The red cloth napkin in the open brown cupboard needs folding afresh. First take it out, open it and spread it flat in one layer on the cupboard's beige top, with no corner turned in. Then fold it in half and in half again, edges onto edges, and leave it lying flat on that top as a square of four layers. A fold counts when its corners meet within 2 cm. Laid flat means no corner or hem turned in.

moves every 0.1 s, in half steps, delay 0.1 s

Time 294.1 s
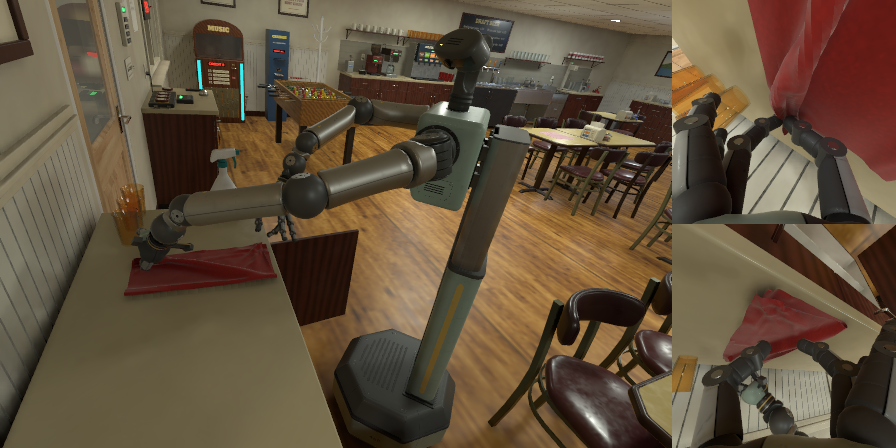C529 R456642486469581450585500447029t500475645i523603629m500523646r477595636e527558576 L375653451444573539516555418000t500508646i523423646m500492649r477423645e490575420

L506502493490498498500
L506502495489496496500e488490518
L505500496487496495500
L504498498482496495500
L504500500477496493500
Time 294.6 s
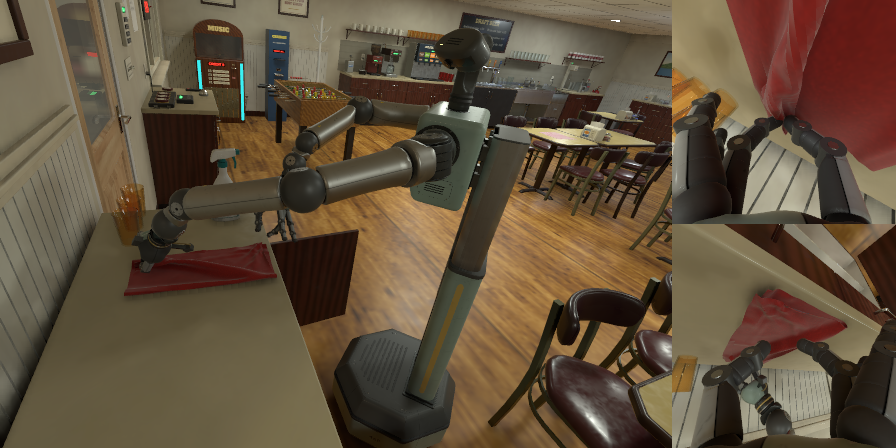C529 R456642486469581450585500447029t500475645i523603629m500523646r477595636e527558576 L376654449446579530520546414000t500508646i523423646m500492649r477423645e488573422

L503502501477494493500
L502500499477494493500
L504500498477494493500
L504498500477494493500t500481491m500529484
L504500500480494494500t500482491m500527485
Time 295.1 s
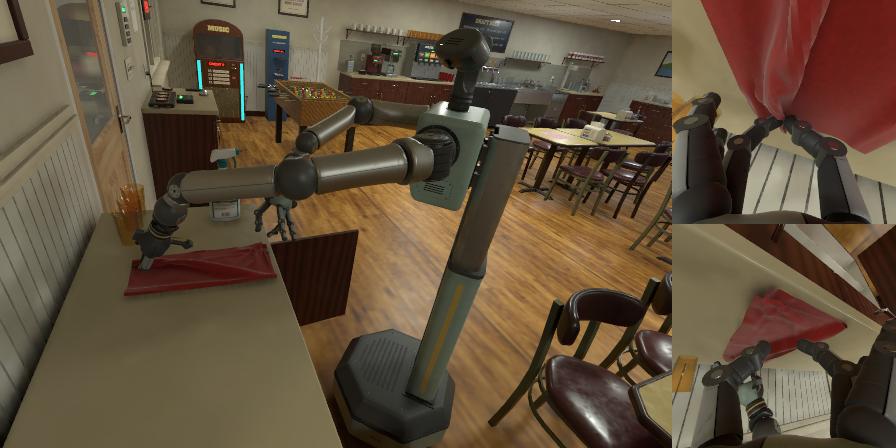C529 R455642486469581450585500447029t500475645i523603629m500523646r477595636e527558576 L375656448450586510526526407000t500508646i523423646m500492649r477423645e484570431

L504498500484496494500
hold
L505496502496500500500
L506498499498500501500
hold
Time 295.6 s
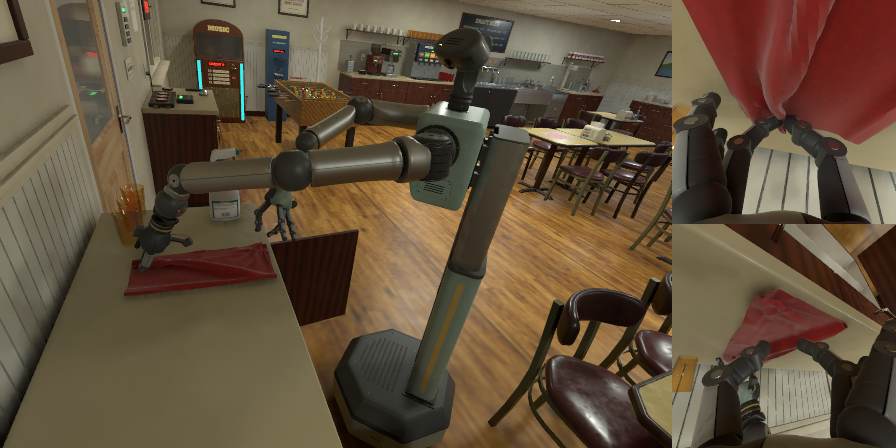C529 R455642486469581450585500447029t500475645i523603629m500523646r477595636e527558576 L375656447454589499530514406000t500508646i523423646m500492649r477423645e481570440

hold
hold
hold
hold
L507496501
hold
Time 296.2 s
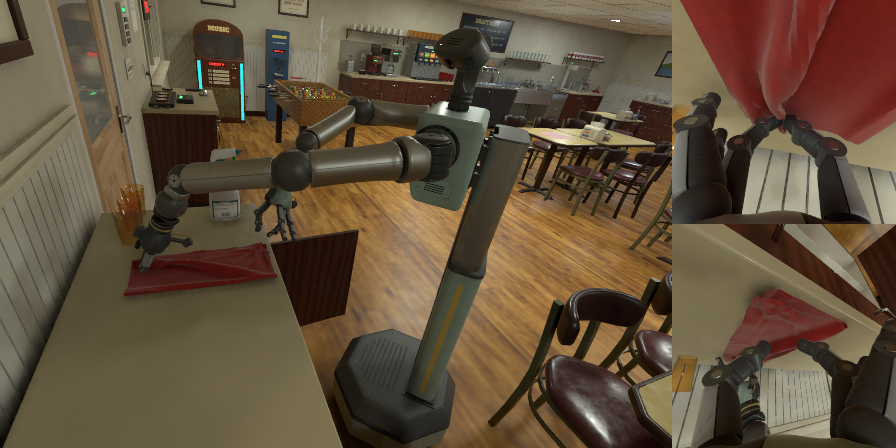C529 R456642486469581450585500447029t500475645i523603629m500523646r477595636e527558576 L375656447454589499530514406000t500508646i523423646m500492649r477423645e481570440

L507496501
L507496501
hold
Li500499499m500526486r500499500
Lt500488494i500493496m500519490r500493497
Lt500499497i500486492m500505495r500486492
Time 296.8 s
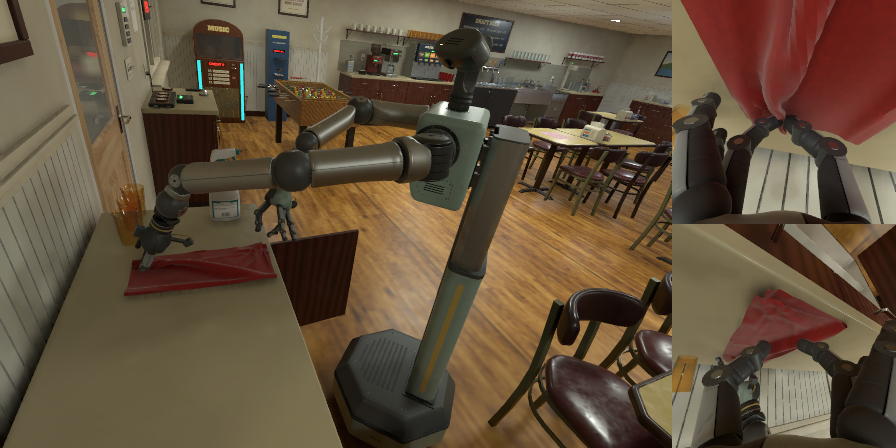C529 R456642486469581450585500447029t500475645i523603629m500523646r477595636e527558576 L376656448454589499530514406000t500508646i523422645m500492649r477422645e481569439

Lt500506498i500481489m500496497r500481488
Lt500508499i500483489m500494498r500486491
Lt500508499i500487490m500493499r500488491
Lt500505500m500495500r500492493
Lt500502500m500498500r500494495
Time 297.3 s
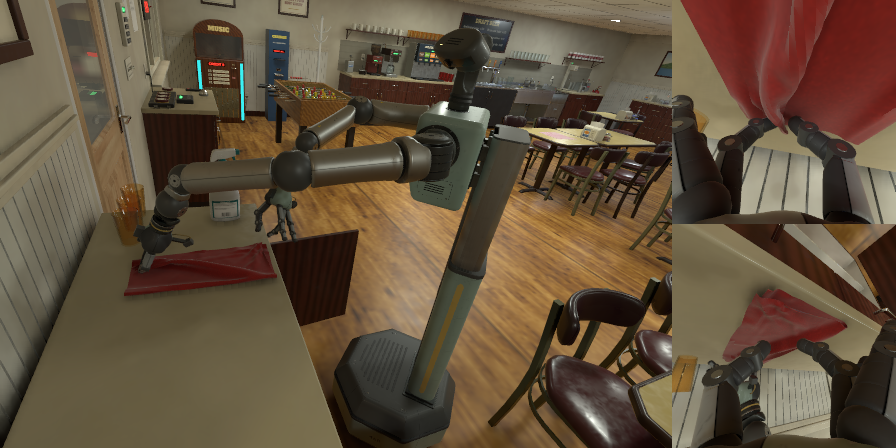C529 R456642486469581450585500447029t500475645i523603629m500523646r477595636e527558576 L376656448454589499530514406011t500515645i523401632m500487646r477402633e481569439

Li500498498m500500501
hold
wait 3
L505498502494496496500
L505498502487492495500
L507500506484492494500
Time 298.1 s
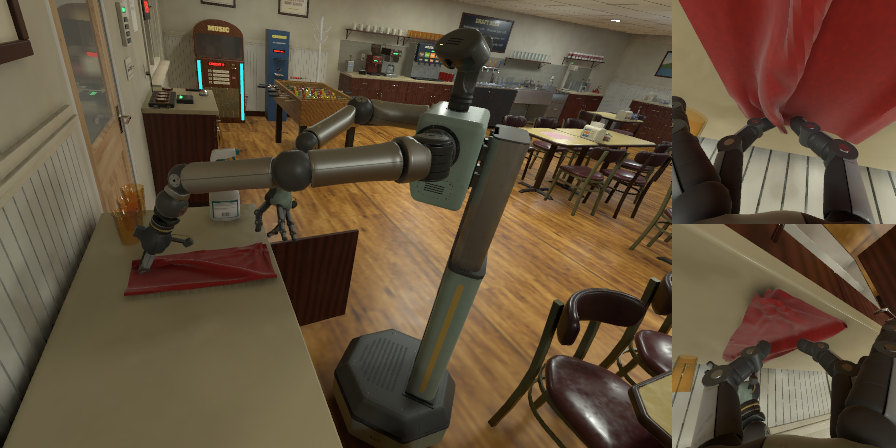C529 R456642486469581450585500447029t500475645i523603629m500523646r477595636e527558576 L375656447455589497531512406013t500516645i523398629m500486647r477397629e480570442

L506496504487492495500e491520592
L506494504492496497500
hold
L513496499
hold
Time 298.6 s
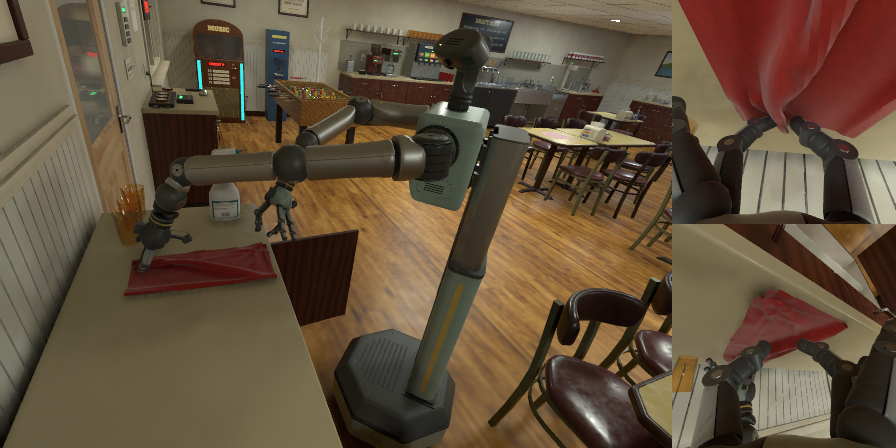C529 R455642486469581450585500447029t500475645i523603629m500523646r477595636e527558576 L375656448459590487536502407013t500516645i523398629m500486647r477397629e479573458

hold
hold
hold
L510496502
L509498500
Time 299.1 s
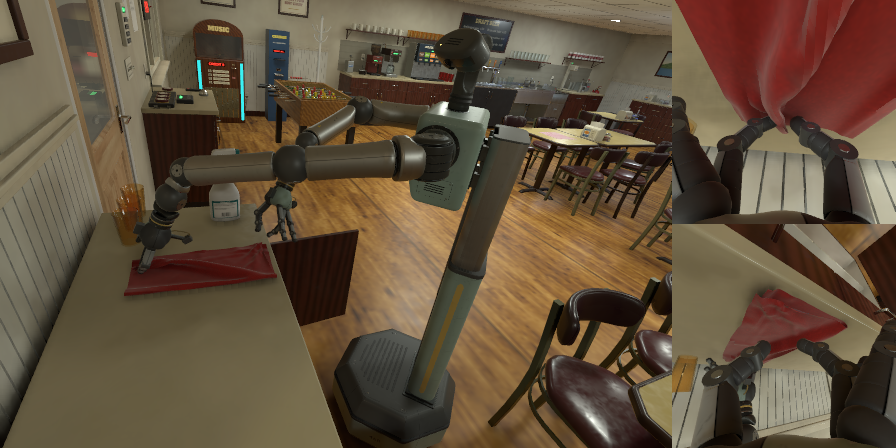C529 R455642486469581450585500447029t500475645i523603629m500523646r477595636e527558576 L375656448459590486536502407013t500516645i523398629m500486647r477397629e479572457

L511500500
L512502501
hold
L510500502
L510500502
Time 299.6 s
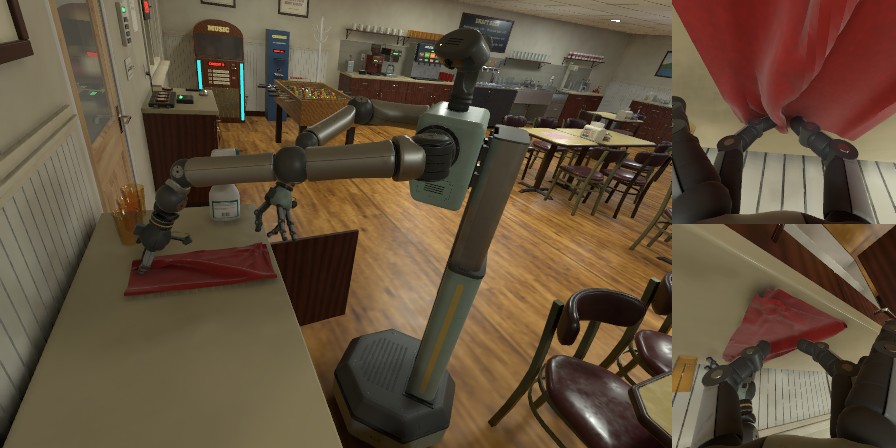C529 R456642486469581450585500447029t500475645i523603629m500523646r477595636e527558576 L375657448459590486536502407013t500516645i523398629m500486647r477397629e479573459

L510500502t500499501
hold
hold
Lt500504500m500496499
L507502506t500509500m500493500
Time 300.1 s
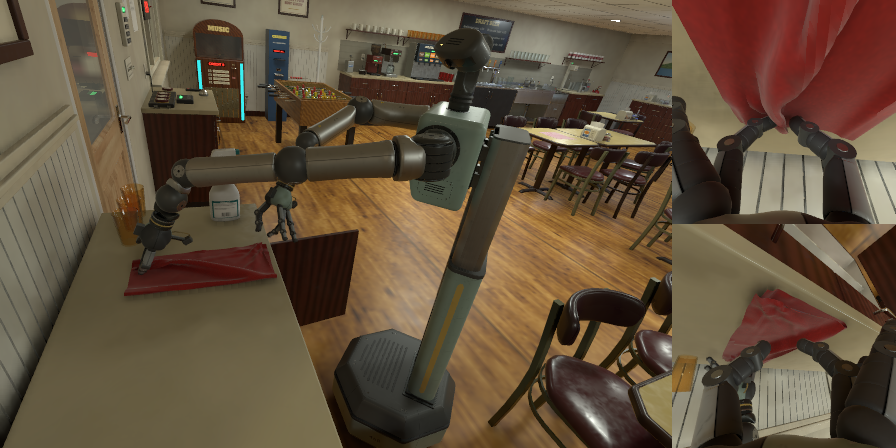C529 R456642486469581450585500447029t500475645i523603629m500523646r477595636e527558576 L375657448459590486536502407012t500515645i523398629m500486647r477397629e479574460

L507500510t500514500m500490500
L507500510t500519500m500488500
L506500508t500518500
L507500506t500516500
L507500506t500513500
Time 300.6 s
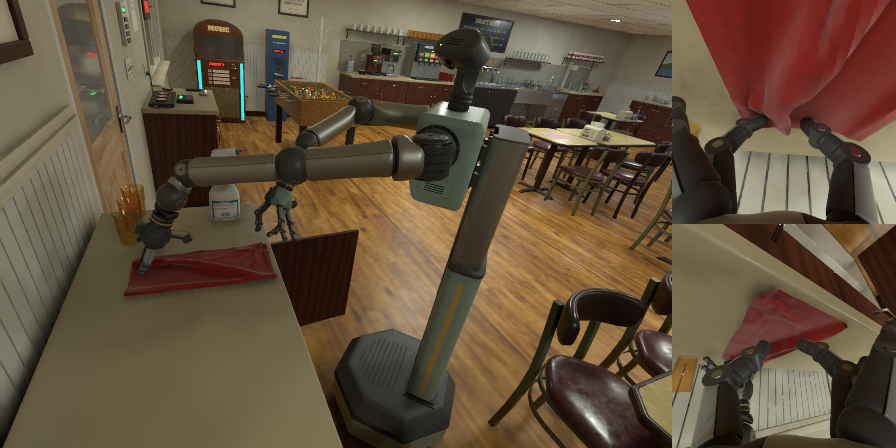C529 R456642486469581450585500447029t500475645i523603629m500523646r477595636e527558576 L374657450459590486535502407040t500530644i523398629m500473646r477397629e479575463

L507500506
L509500505t500498500i500501501m500507499r500501501
Lt500486499i500502502m500519495r500505504
Lt500475495i500504504m500531488r500506505
Lt500471492i500506505m500532484r500506505
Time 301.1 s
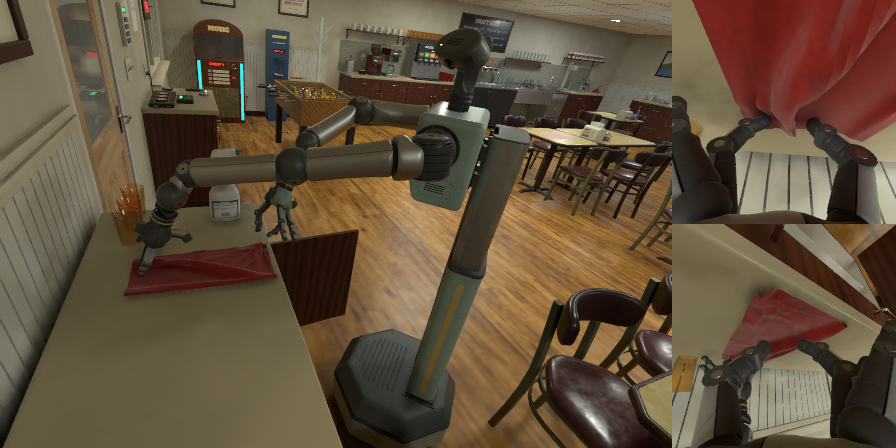C529 R456642486469581450585500447029t500475645i523603629m500523646r477595636e527558576 L374657451459590486536502407033t500532644i523399630m500482644r477400631e479576464

L508500503501500502500t500501501i500498499m500485504r500497497
Lt500511504m500473510r500495496
Lt500517505m500467511
Lt500516504m500485503
Lt500514503m500496500
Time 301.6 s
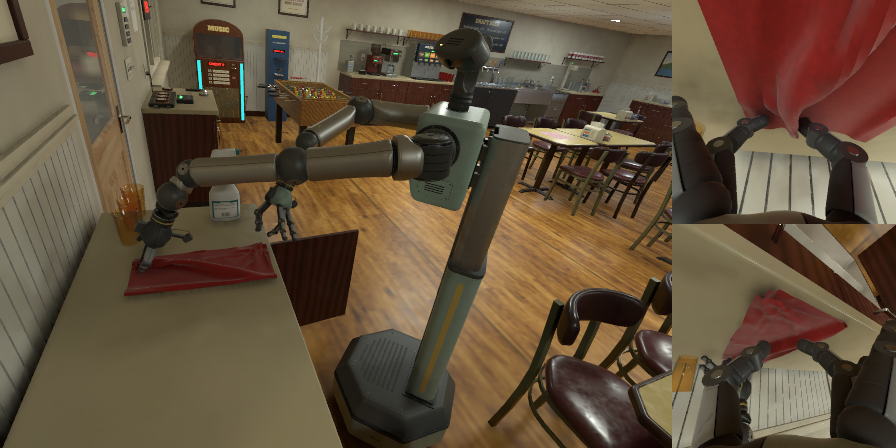C529 R456641487469581450585500447029t500475645i523603629m500523646r477595636e527558576 L374657452458590486536502407036t500525643i523398630m500472647r477397629e479576464

Lt500512503
hold
Lm500501500
L511502495t500511501m500497500
L511500495t500512500m500496500
Lt500512500
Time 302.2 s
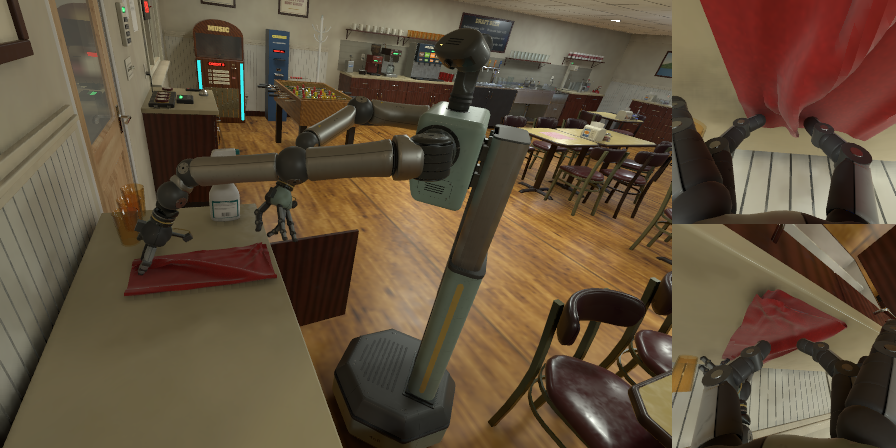C529 R456642486469581450585500447029t500475645i523603629m500523646r477595636e527558576 L374657451458590486535502407047t500534646i523398629m500470646r477397629e479576465

L510498498
Lt500508499
Lt500495499i500501501m500508499r500501501
L511496500t500483497i500504503m500521495r500504503
Lt500471494i500506505m500535488r500506505
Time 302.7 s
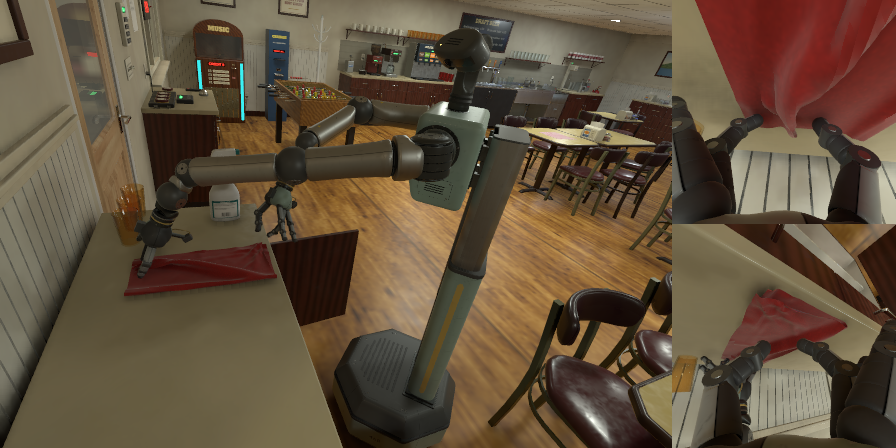C529 R456642486469581450585500447029t500475645i523603629m500523646r477595636e527558576 L374657451458590486536502407054t500542645i523398630m500470646r477398629e479576464

Lt500496500i500503502m500493501r500503503
Li500496497r500497497
L509496500
hold
hold
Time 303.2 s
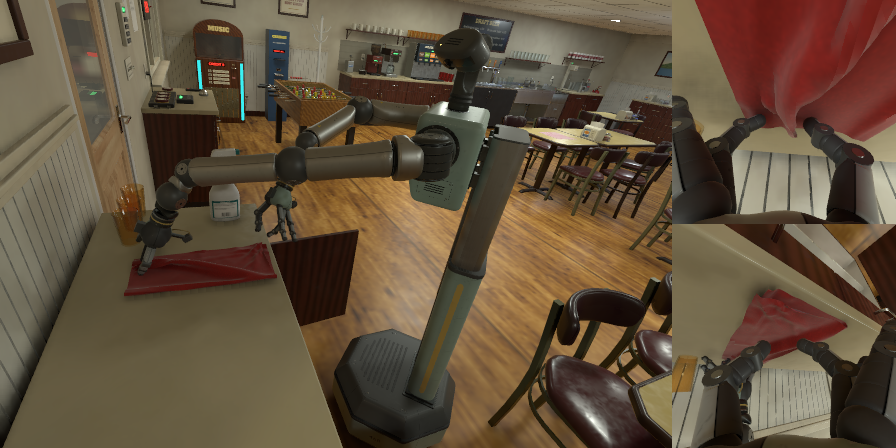C529 R456642486469581450585500447029t500475645i523603629m500523646r477595636e527558576 L374657451458590486536502407046t500533644i523398630m500470646r477399630e479576464

hold
Lt500502500
Lt500503501
hold
L511498500
L511500500
hold
L509502500
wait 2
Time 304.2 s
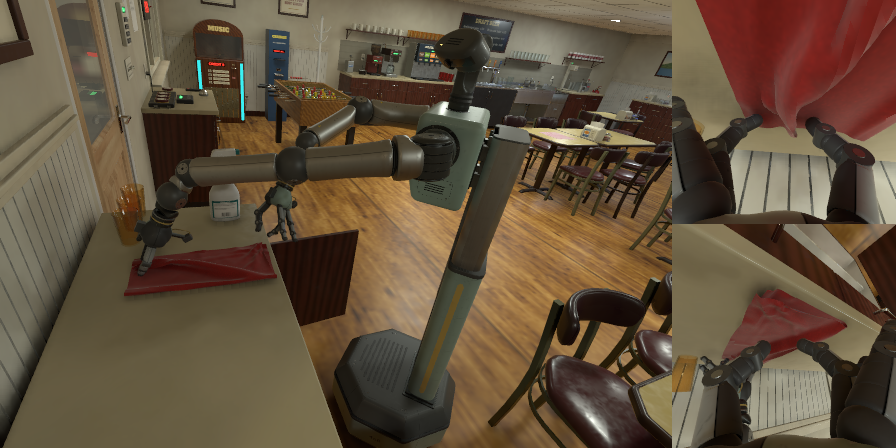C529 R456642486469581450585500447029t500475645i523603629m500523646r477595636e527558576 L374657451458590486536502407050t500535645i523397629m500467646r477398629e479576464

hold
hold
R494520501499498494500 L511502500
R487542499500496489500
R488548499500494489500
R494540501499494492500
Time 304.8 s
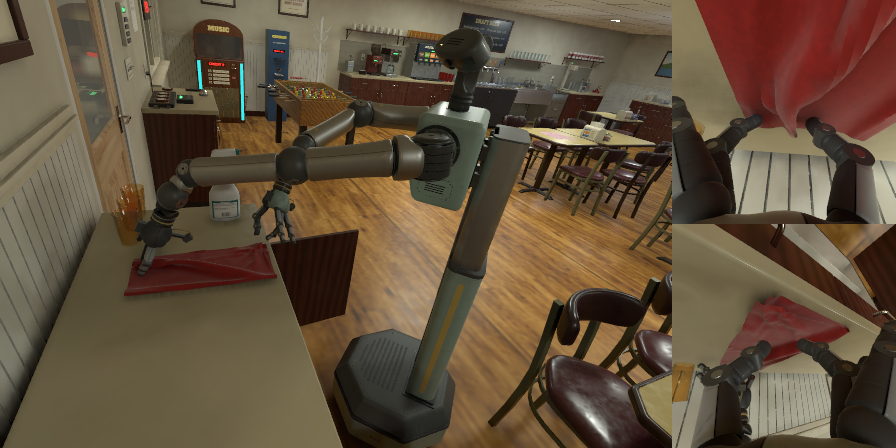C529 R454646486473582449585496448029t500475645i523603629m500523646r477595636e526561572 L374657451458590486536502407050t500535645i523397629m500467646r477398629e479576464

R496532502
R501526502
R503514501
hold
hold
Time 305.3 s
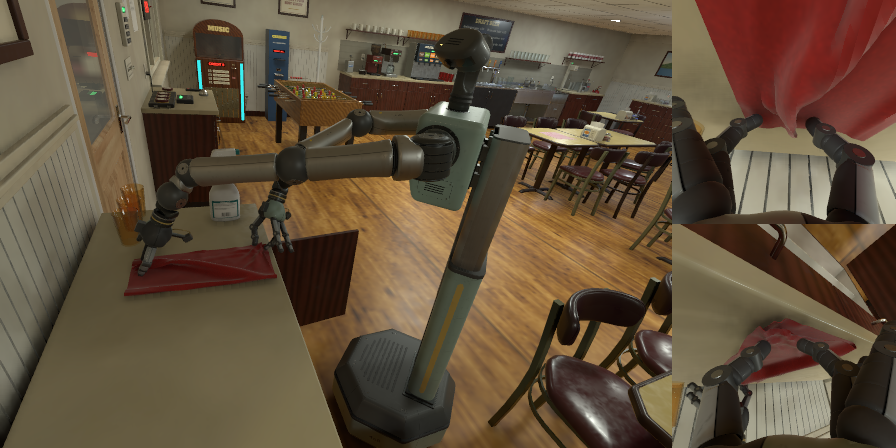C529 R453655486477582448587493451029t500475645i523603629m500523646r477595636e527567567 L374657451458590486536502407050t500535645i523397629m500467646r477398629e479576464

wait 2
R503500501
R503502501 Lt500501500
R504504500
hold
R503502501
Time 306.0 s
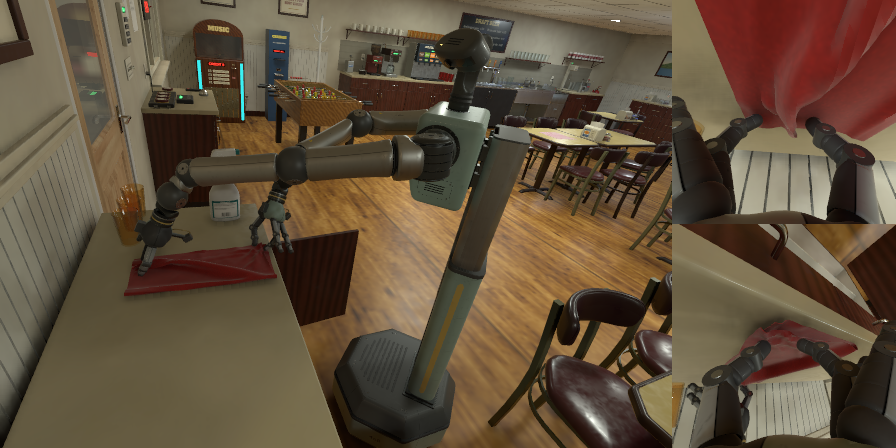C529 R453655486477582448587493450029t500475645i523603629m500523646r477595636e527568567 L374657451458590486536502407050t500535645i523397629m500467646r477398629e479576464

hold
hold
hold
R503500501
hold
R504502500
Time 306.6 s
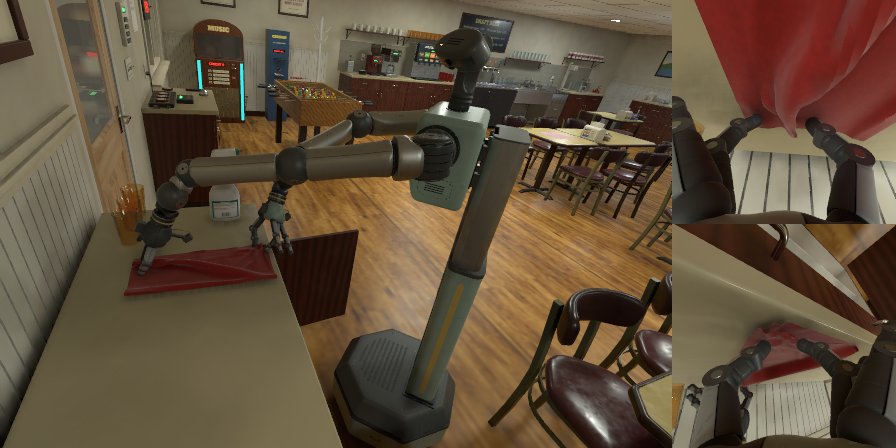C529 R453656486477582448587493450029t500475645i523603629m500523646r477595636e527568567 L374657451458590486536502407050t500535645i523397629m500467646r477398629e479576464

R505502502
R503502503
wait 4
R503500501
R503502501
hold
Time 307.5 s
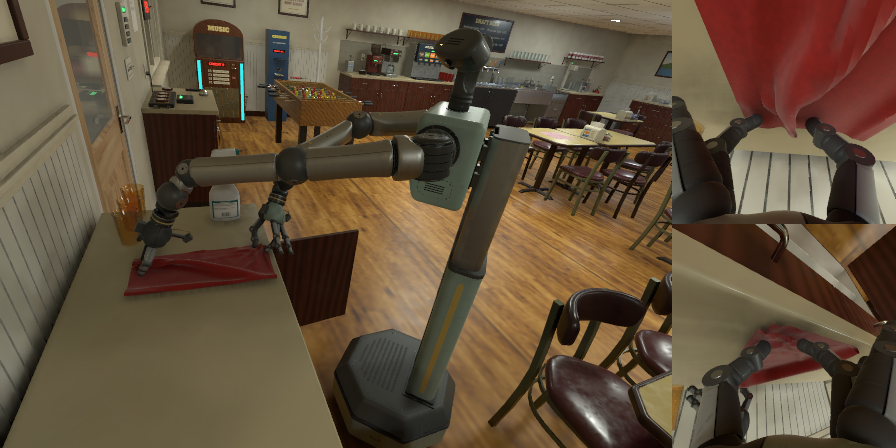C529 R453657486477582448587493450029t500476645i523603629m500523646r477595636e527569567 L374657451458590486536502407050t500535645i523397629m500467646r477398629e479576464

R504504500 L509502500
hold
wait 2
R507502501t500499500
R511502504
R513502505
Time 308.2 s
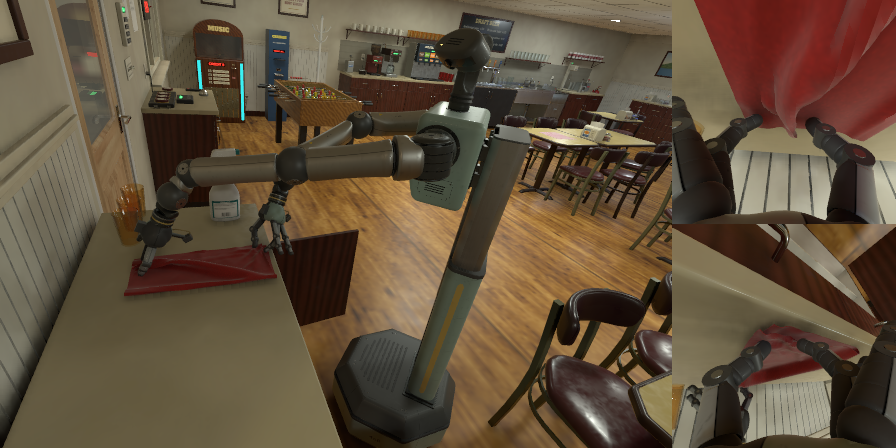C529 R453657486477582448587493450029t500475645i523603629m500523646r477595636e527569567 L374657451458590486536502407050t500535645i523397629m500467646r477398629e479576464

R513502505 Lt500502501
R513502505
R515502504
R513502505
R513502505t500501500
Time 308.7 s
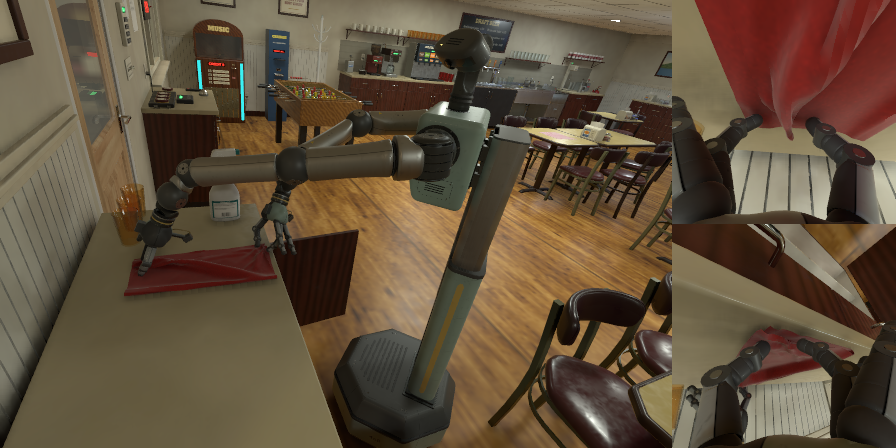C529 R455657487477582448587493451030t500475645i523603629m500523646r477595636e527568570 L374657451458590486536502407050t500535645i523397629m500467646r477398629e479576464

hold
hold
hold
L509482500t500505500m500496500
L513470501502498499500t500510500m500493500
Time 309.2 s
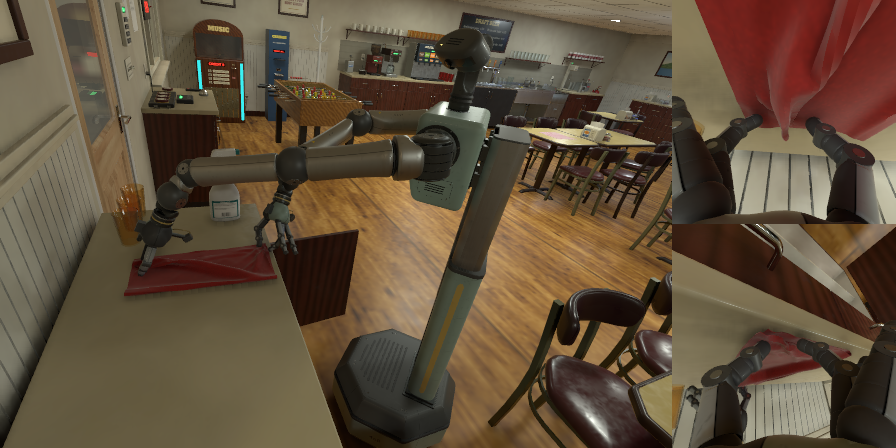C529 R456657487477582448587493451030t500475645i523603629m500523646r477595636e527568572 L374657451458590486536502407050t500535645i523397629m500467646r477398629e479576464

L526472504497496499500t500511500m500490500e494468457
Rt500501501 L540480511494496496500t500511499m500488500e497464434
L549478511490496493500m500490500e500470436
L551484512490496493500t500505500
L543498509491496495500
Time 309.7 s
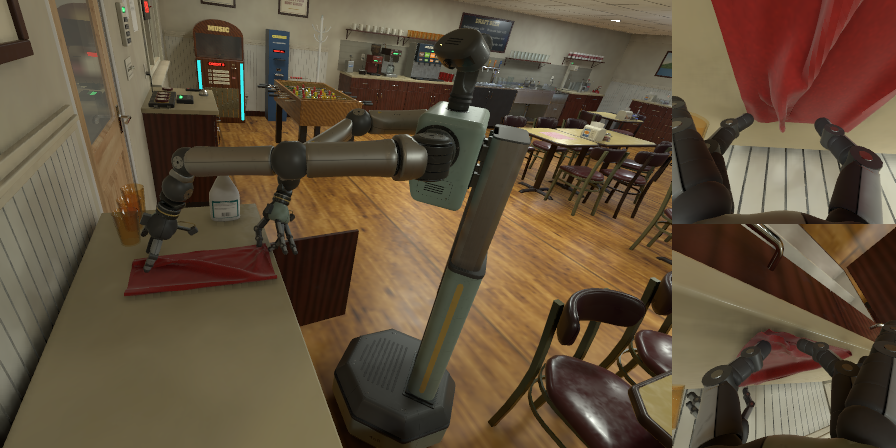C529 R456657487477582448587493450029t500476645i523603629m500523646r477595636e527568572 L379652452461590481539497408075t500547645i523397629m500455647r477398629e478568452

L530504498
L521512488
L519512485501500497500
L514512487
L509512491500500500500
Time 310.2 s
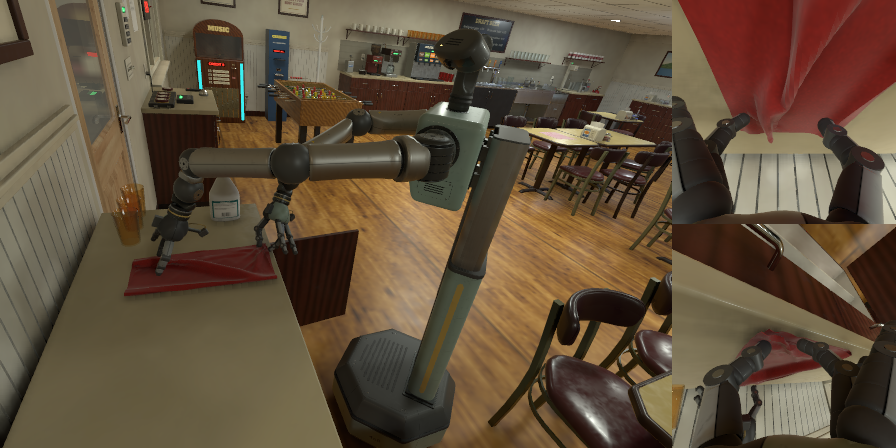C529 R456657487477582448587493450029t500476645i523603629m500523646r477595636e527568572 L387654451464590477540493409080t500550645i523397629m500452646r477398629e480567443

Rt500500499 L506508495
hold
hold
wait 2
L505498502
L505500502
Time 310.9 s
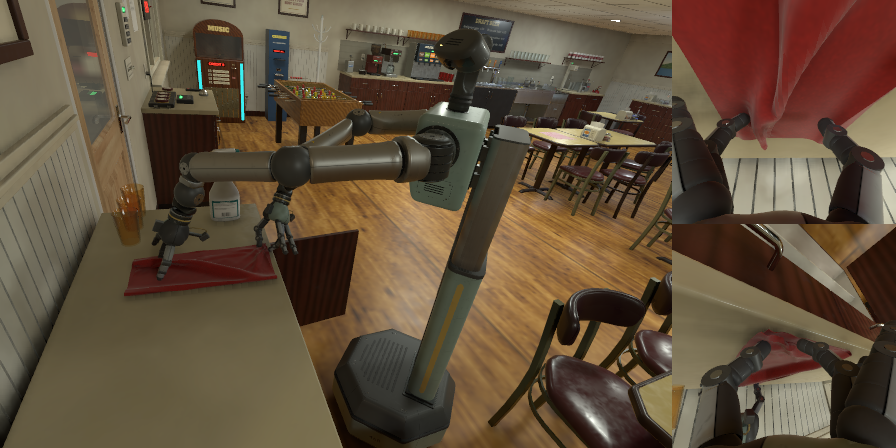C529 R456657487477582448587493450029t500475645i523603629m500523646r477595636e527568572 L387656449464590477540493409080t500550645i523397629m500452646r477398629e480568442

L504500500
L503500501
L503500501
L504500500
hold
